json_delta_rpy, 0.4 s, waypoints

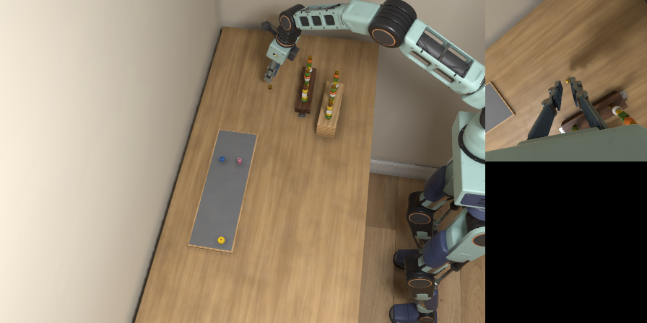R 667 -288 77, 24 -9 -97, -35 -94 0, 21. Base. Camera 483 1000 1468, 13 -55 -83, -98 -18 -3

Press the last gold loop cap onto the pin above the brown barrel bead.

{"arm": {"position": {"x": 4.2, "y": -2.6, "z": -3.1}, "rotation": {"roll": -0.5, "pitch": -0.4, "yaw": -0.8}}}
